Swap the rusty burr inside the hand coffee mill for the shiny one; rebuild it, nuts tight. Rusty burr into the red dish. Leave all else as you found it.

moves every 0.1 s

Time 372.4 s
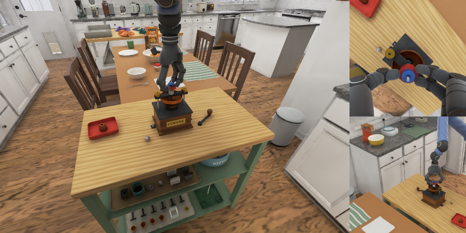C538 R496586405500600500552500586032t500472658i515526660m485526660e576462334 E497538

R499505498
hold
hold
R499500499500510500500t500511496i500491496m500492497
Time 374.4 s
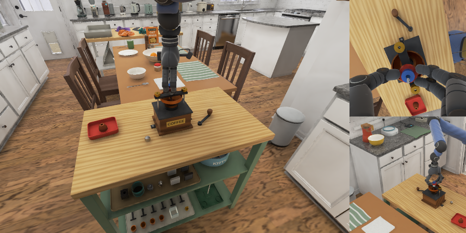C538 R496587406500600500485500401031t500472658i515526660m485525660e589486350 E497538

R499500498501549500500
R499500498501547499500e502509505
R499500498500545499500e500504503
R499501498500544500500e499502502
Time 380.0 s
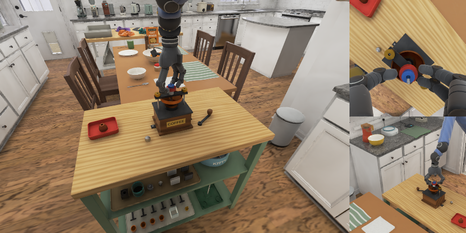C538 R496588405500600500551500586045t500466659i515533661m485533660e558449321 E497538

hold
Ri500497500m500497500
R499499499500501500500t500508500i500494500m500495500
R499499499500503500500m500495500e506506508
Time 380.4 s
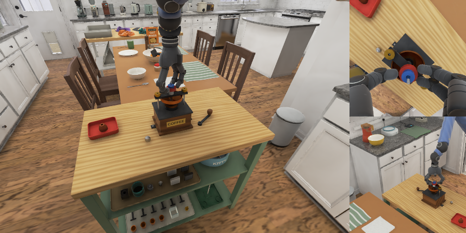C538 R496588405500600500552500585038t500469659i515529661m485530660e559449321 E497538

R499499499500505500500t500505500i500494500m500495500e510508510
R499499499500506500500t500500499i500498499m500499499e511509511
R499499499500509500500t500506496i500494497m500494497e512511513
R499499499500513499500t500513493i500489495m500489495
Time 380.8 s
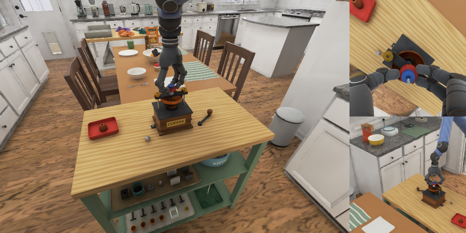C538 R496588405500600500562501579032t500472658i515526660m485527659e564452325 E497538

R499499499500527499500t500516492i500487494m500487495
R498498499501542500500
R499498500501550500500t500515493i500487494m500487495
R499498500500552500500t500514494i500487495
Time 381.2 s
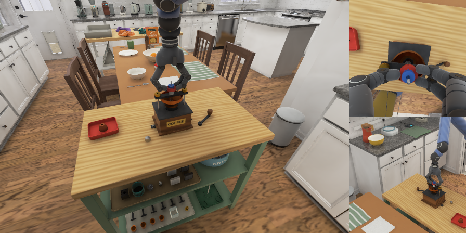C538 R495588405500600500596500528031t500473658i515526660m485527659e570457329 E497538

R499498500500552500500i500488495m500488496
R499498499500552500500t500513495i500489496m500489496
R499498499500553500500t500511495i500490495m500490496
R499499499500553500500t500510496i500491496m500491497e511517514
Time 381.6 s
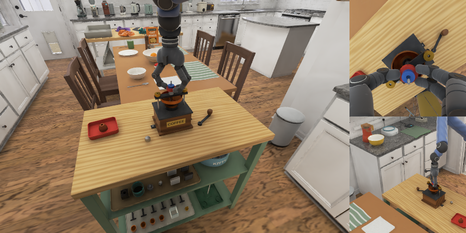C538 R495588406499600500588500452031t500473658i515526660m485527660e577464336 E497538

R500499499501552499500t500509496m500492497
R499499499501552499500i500492496
R500499499500552500500
R500499499500551500500t500508497i500493497e509517512
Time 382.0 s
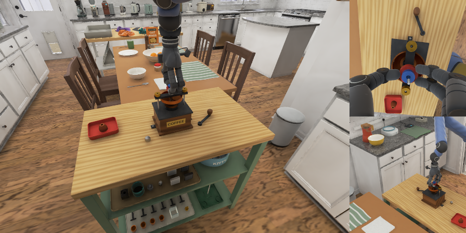C538 R496588406499600500529500404031t500472658i515526660m485527660e582471341 E497538

R500499498500550499500m500493498
R499499498500550499500
R499499498500550499500e507516511
R499499498500550500500
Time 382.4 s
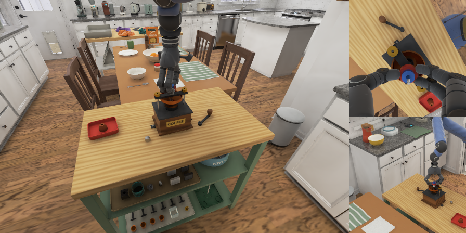C538 R496588406500600500456500410031t500472658i515526660m485526660e586477345 E497538

R499499498500550499500e505515509
R499499498500550499500
R499499497500550499500e504514509
R499499498500550499500
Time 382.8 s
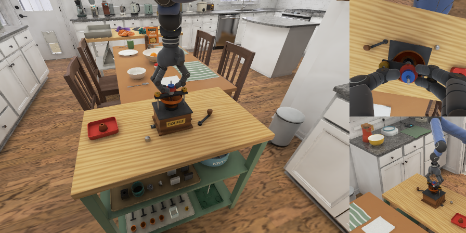C538 R496588405500600500407500464032t500472658i515526660m485527660e588483348 E497538

R499499498500550499500e503513508
R498499497500549500500
R498499497500550500500
R498499498500549499500e501512507
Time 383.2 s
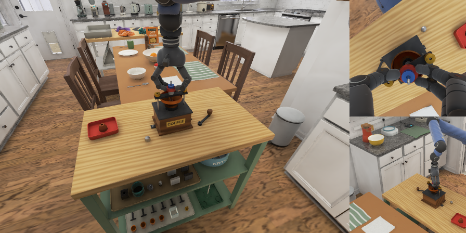C538 R496588405499600500407499537032t500472658i515526660m485527660e591489351 E497538

R498499498500547499500e496497499
R498499498500545499500e496495498
R498499498500546500500
R498499498500548500500e502511506
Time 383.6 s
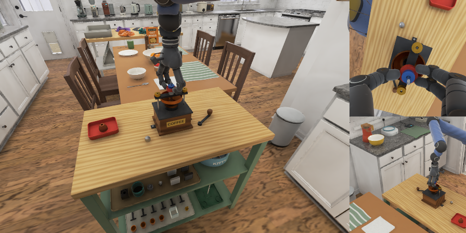C538 R496588405500600500452500588031t500472658i515526660m485526660e590489352 E497538

R498499498500540500500
R498499498500520499500
R498499499500506500500
hold
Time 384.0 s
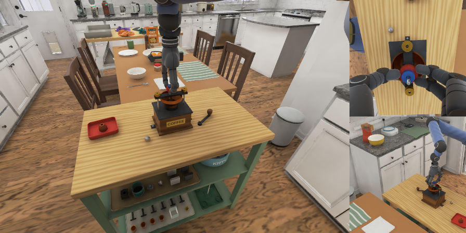C538 R496588405500600500478500598031t500472658i515526660m485526660e590491353 E497538

hold
R498499499501498500500t500504498i500496498m500496498e498497499
R498499499501496500500t500501500i500499500m500499500e497492496
R499499498500495500500t500499500i500501500m500501500e496490495
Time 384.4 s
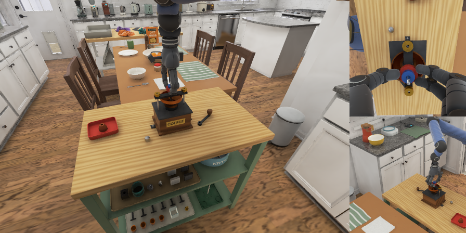C538 R496588405500600500475500597033t500471658i515527660m485527660e590489352 E497538

R499498498500494500500t500498500i500503500m500503500e496493497
R499499499500490500500t500496500i500504500m500504500e499501501
R499499499500484500500t500494500i500506500m500505500
R500499499500470500500t500496500i500504500m500505500
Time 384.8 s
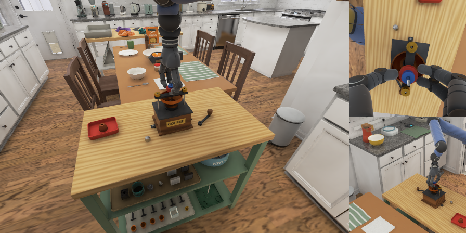C538 R496588405500600500456500590043t500467658i515532660m485532660e590487350 E497538

R500498499500457500500m500503500
R500498499500451500500m500501500e495490495
R500499500500450500500
R499498500500450500500m500499500e494488494
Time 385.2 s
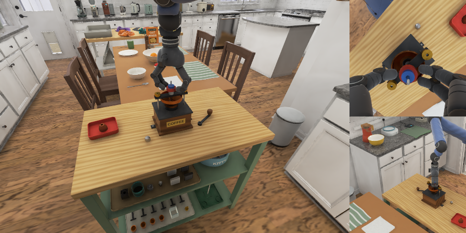C538 R496588405500600500408500538045t500465658i515533660m485534660e588483348 E497538

R499499499500450500500
R499498499500450500500e494488493
R500499499500450500500
R499499500500450500500e493488492
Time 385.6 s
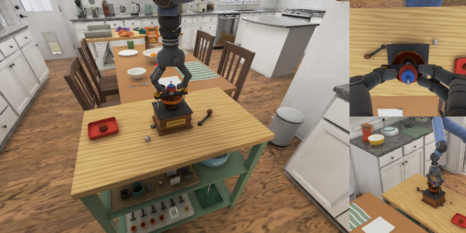C538 R496588405500600500406500466045t500465658i515533660m485533660e586477345 E497538

R499499500500451501500
R499498499500450500500e491487491
R499498500500450500500
R498498499500450500500e489486491
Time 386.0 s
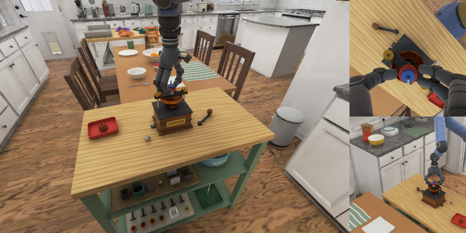C538 R496588406500600500454500411045t500465658i515533660m485533660e582471341 E497538

R499499499500450501500
R499499499500449500500e488486490
R499499500500448500500
R498498499500447500500e486486489
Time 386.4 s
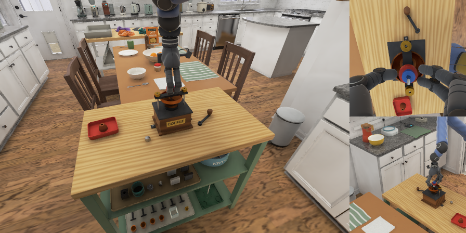C538 R496588406500600499529499404045t500465658i515533660m485533660e577464336 E497538

R498498499500448501500
R498498498500448501500e486486489
R499498499500448501500
R499499498501448500500
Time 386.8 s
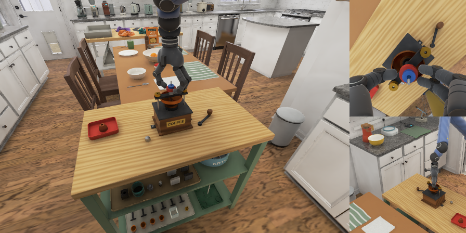C538 R495588406500600499588500453045t500465658i515533660m485533660e570458330 E497538

R499499498501448500500e483488488
R499498498500448500500
R499497499500448500500
R499499499500449501500e481490489
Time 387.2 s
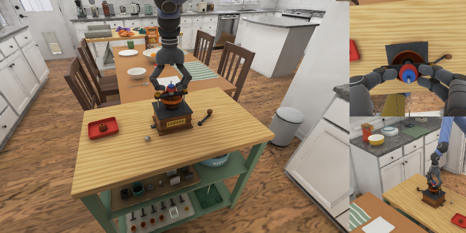C538 R495588405500600500596500528045t500465658i515533660m485533660e563452324 E497538

R500499498500450501500e484492491
R500499498500452500500e492498497
R500498499500454500500e499502501
R499499499500468500500
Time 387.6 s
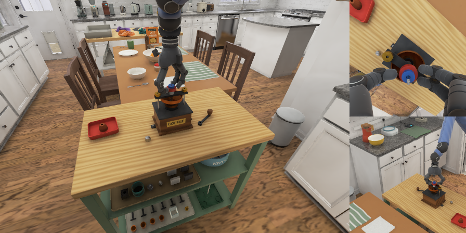C538 R496588405500600500556500583045t500465658i515533660m485533660e559449321 E497538

hold
R499499498500498500500
hold
R499499499t500504501i500497500m500497500
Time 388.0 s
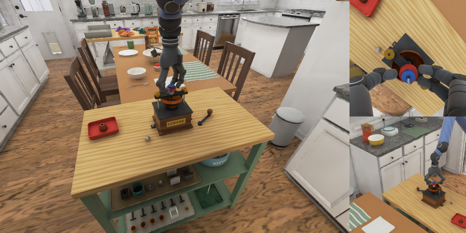C538 R496588405500600500551500586045t500466658i515533660m485533660e558449321 E497538

R499499499500501500500t500507501i500495500m500495500e505505507
R499498499500503500500t500506500i500495500m500495500e509507509
R499498499500505500500t500504500i500495500m500495500e509508510
R499499499500506500500t500500499i500499499m500499499e509508510
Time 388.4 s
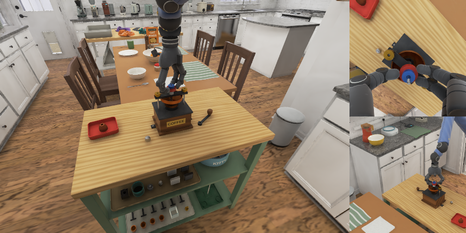C538 R496588405500600500556500583035t500471659i515528661m485528661e561450323 E497538

R499499499500509500500t500507496i500494497m500494497e512510513
R499499499500513499500t500514493i500489495m500489495
R499498499500527499500t500517491i500486494m500486494
R498498499500542500500t500516492i500488495m500488495
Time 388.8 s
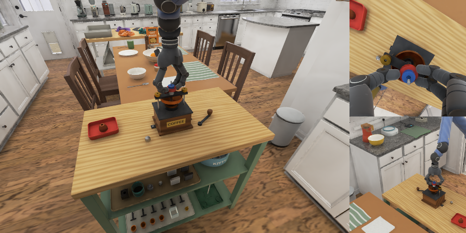C538 R496588405500600500579500562032t500472658i515527660m485527659e566454326 E497538

R499498500501550500500t500516492i500486494m500486494
R499498500501552500500t500515493m500486495
R499498500500552500500i500487495m500487495
R499498500500553500500t500514494i500488495
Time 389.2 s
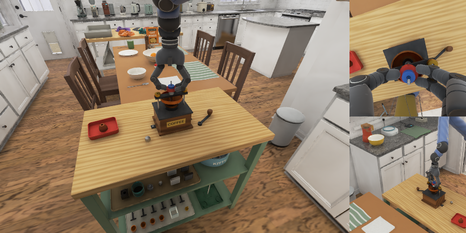C538 R495588405500600500599500489032t500472658i515526660m485527660e574461333 E497538

R499498499500553500500i500489495m500488495
R500498499500552500500t500513494e512518514
R500498499500551500500t500512495i500490496m500489496
R500498499500551499500m500490496
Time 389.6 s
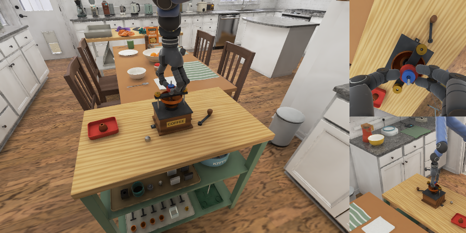C538 R496588406500600500563500423032t500472658i515526660m485527660e580468338 E497538

R500498499500550499500t500511495e509516512
R499499498501550499500i500491496
R500499498501550500500e508515511
R500499498500550500500m500491496
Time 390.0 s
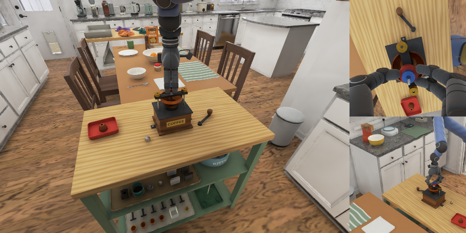C538 R496588406500600500494500400032t500472658i515526660m485527660e584474343 E497538

R499499498500550500500
R499499498500550499500e505516510
R499499498500550499500
R499499497500550499500e505514509
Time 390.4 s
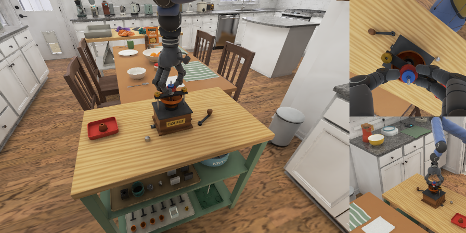C538 R496588406500600500428500431032t500472658i515526660m485527660e587480347 E497538

R499499497500549500500
R499498497500550499500
R499498497500550499500e503514508
R498499498500550500500
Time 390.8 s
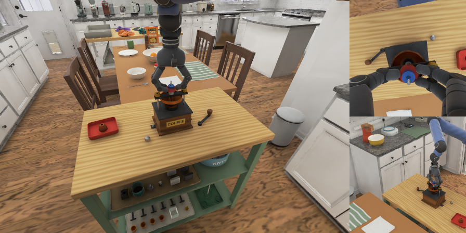C538 R496588405500600500400500498032t500472658i515526660m485527660e589486350 E497538

R498499498501550500500e503512507
R498498498500549499500
R498498498500547499500e497500501
R498499498500545500500e497496498
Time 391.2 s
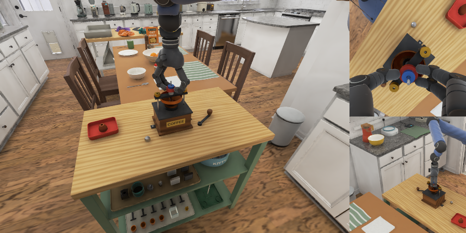C538 R496588405500600500419500558032t500472658i515526660m485527659e590489351 E497538

R498498498500545500500
R498498498500547500500e501511506
R498499499500542499500
R498499499500523499500
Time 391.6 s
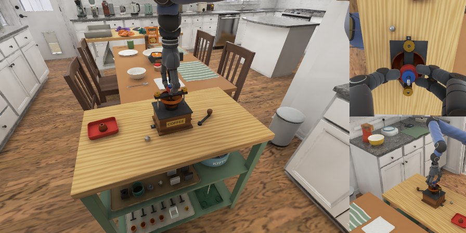C538 R496588405500600500476500597032t500472658i515526660m485527660e590491352 E497538

R498498499500507500500
hold
hold
hold
